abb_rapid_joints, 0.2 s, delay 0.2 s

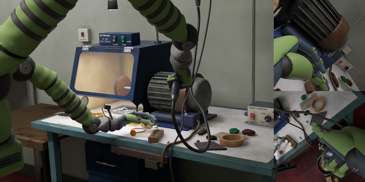R joints 57 23 29 103 12 40 19, 573 -422 270, 4 85 -53, 64 -43 -64, 0, tips 73 113 91, 22 34 57, 5 35 55. L joints -18 97 -15 51 -20 -48 87, 852 -185 53, 32 -93 -17, -95 -31 -11, 22, tips 15 -23 147, 23 -60 143, 6 -60 144. Torso joints 492. Camera -623 -1242 565, 78 60 -20, 60 -80 -4
T_ROB_R: MoveAbsJ [57.1,22.7,28.8,102.5,12.2,40.2,19.1], vmax, fine, tool0;
T_ROB_R: g_MoveTo 0.0;
T_ROB_R: Set_thumb [72.5,112.7,90.9];
T_ROB_R: Set_index [22.1,33.9,57.0];
T_ROB_R: Set_middle [5.2,35.4,54.8];
T_ROB_L: MoveAbsJ [-18.0,96.6,-14.5,51.1,-19.9,-47.6,87.1], vmax, fine, tool0;
T_ROB_L: g_MoveTo 22.0;
T_ROB_L: Set_thumb [15.2,-23.1,146.6];
T_ROB_L: Set_index [23.1,-60.0,143.3];
T_ROB_L: Set_middle [5.9,-60.0,143.7];
Set_torso [492.4];

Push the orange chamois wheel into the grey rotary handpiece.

T_ROB_R: MoveAbsJ [56.8,22.5,28.6,102.6,11.8,40.1,19.5], vmax, fine, tool0;
T_ROB_R: Set_thumb [73.4,112.0,91.2];
T_ROB_R: Set_index [22.4,41.6,56.2];
T_ROB_R: Set_middle [5.2,37.1,53.4];
T_ROB_L: MoveAbsJ [-18.7,92.7,-14.6,56.4,-20.0,-49.0,86.8], vmax, fine, tool0;
T_ROB_L: g_MoveTo 21.5;
T_ROB_L: Set_thumb [15.4,-23.6,146.6];
T_ROB_L: Set_index [23.3,-59.5,143.7];
T_ROB_L: Set_middle [5.9,-60.1,144.0];
